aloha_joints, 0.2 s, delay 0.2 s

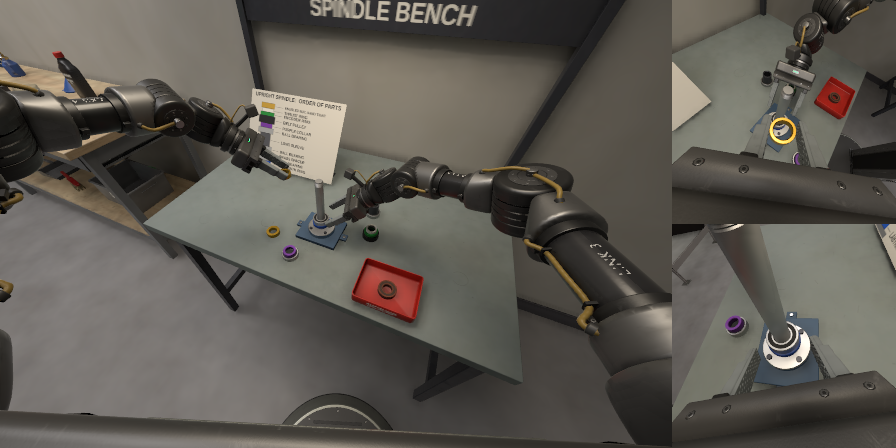R joints 82 11 -108 60 -24 28 -112, 659 39 86, 7 76 -64, 100 -9 0, 70. L joints 105 36 -118 77 -25 44 -108, 655 166 252, 6 -76 -64, -100 -8 0, 35. Torso joints 751. Camera 129 5 626, 67 3 -74, 4 -100 0
[1.840, 0.622, -2.068, 1.338, -0.428, 0.776, -1.884, 0.31, 1.432, 0.199, -1.882, 1.047, -0.416, 0.481, -1.949, 0.63, 0.751]

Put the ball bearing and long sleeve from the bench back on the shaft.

[1.790, 0.496, -2.005, 1.326, -0.414, 0.671, -1.807, 0.22, 1.444, 0.302, -1.883, 1.016, -0.420, 0.530, -1.952, 0.67, 0.751]
